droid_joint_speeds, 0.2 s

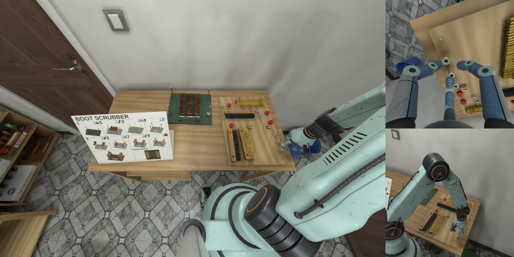R joints 45 29 123 11 23 -100, 279 -294 96, 2 -1 -100, 72 70 1, 34, tips 0 -25 147, 21 13 146, -22 12 147. Torso joints 308. Base. Head 0 62. Camera 34 209 741, 47 0 -88, 0 -100 0

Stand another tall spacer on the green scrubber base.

[0.08, 0.12, -0.02, 0.10, -0.10, -0.16, 0.76, 0.000, 0.000, 0.000, 0.000, 0.000, 0.000, 0.000, 0.000, 0.000, 0.000, 0.000, 0.000, 0.00, 0.00, 0.00]
